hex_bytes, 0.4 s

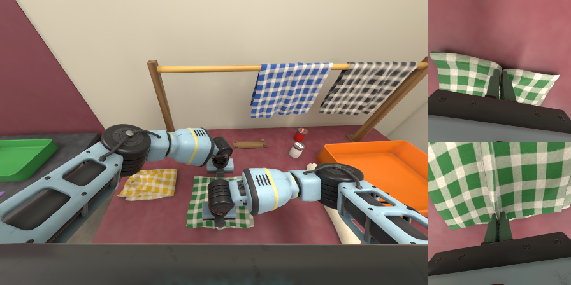R 15 602 180, -1 100 -1, 100 1 2, 4. L 26 604 366, 0 100 -1, 100 0 0, 5. Base. Head 0 45. Camera 1430, 0 70 71, 100 0 0

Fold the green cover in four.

8027FE6E1800800800FEE8007E96D7800800800F06800800800800800
